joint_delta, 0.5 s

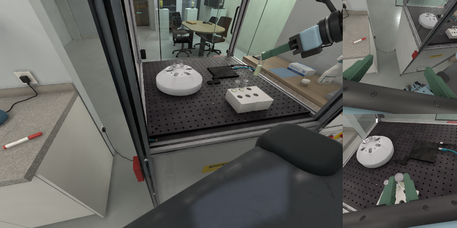R joints 124 106 -75 113 -78 75 -3, 361 -535 1278, 76 17 -63, 22 -98 0, 18. L joints 59 111 24 117 -35 86 10, 196 310 1459, 61 -47 -63, -61 -79 -1, 110. Torso joints 500. Base. Head -29 42. Camera 111 -40 1431, 65 -35 -67, -48 -88 0

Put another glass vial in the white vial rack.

R468546444537491419477494 B500500500
